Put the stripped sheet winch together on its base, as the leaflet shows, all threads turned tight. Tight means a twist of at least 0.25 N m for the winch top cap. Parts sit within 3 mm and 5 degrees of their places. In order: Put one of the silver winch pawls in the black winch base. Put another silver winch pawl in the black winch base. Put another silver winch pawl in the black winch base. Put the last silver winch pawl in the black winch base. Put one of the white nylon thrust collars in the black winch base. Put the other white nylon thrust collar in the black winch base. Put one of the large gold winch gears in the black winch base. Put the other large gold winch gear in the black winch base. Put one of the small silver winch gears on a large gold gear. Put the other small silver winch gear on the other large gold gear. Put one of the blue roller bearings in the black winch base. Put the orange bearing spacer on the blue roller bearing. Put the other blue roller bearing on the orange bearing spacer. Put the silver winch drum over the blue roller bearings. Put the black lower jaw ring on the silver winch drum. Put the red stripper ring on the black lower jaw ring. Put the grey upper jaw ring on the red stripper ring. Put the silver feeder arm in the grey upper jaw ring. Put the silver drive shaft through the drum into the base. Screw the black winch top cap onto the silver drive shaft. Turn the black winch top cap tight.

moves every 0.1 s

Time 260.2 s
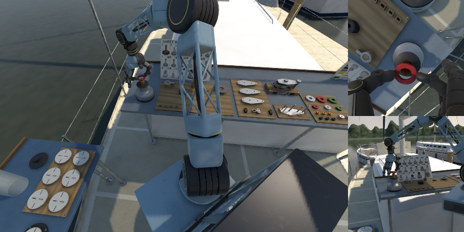C552 R444650452508600504413509451047t500463659i530596676m500533660r470596676e513535373

hold
hold
hold
hold
R500505499499500498500
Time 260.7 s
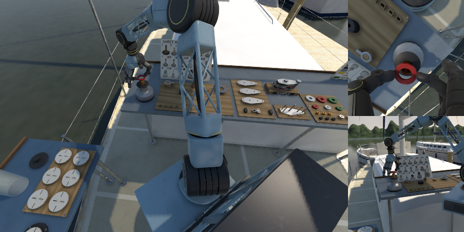C552 R444650452508600504413509452047t500463659i530596676m500533660r470596676e513534373

R500510499498500495500
R499511499
R499508499e500505505
R501507499
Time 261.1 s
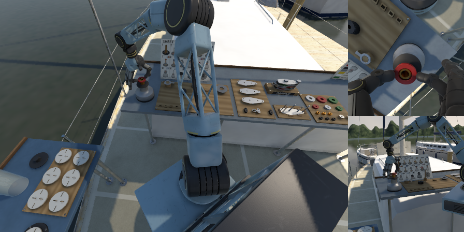C552 R444654452512599503413512451047t500463659i530596676m500533660r470596676e511537376

R501510500
R500512500
R500512500
R500511500
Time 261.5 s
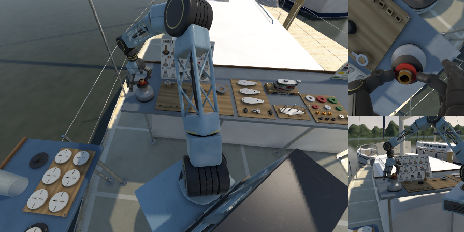C552 R444659452512599502413512451047t500463659i530596676m500533660r470596676e511539377

R500508500
R500503500
hold
hold
Rt500505498i500499500m500495499r500499500
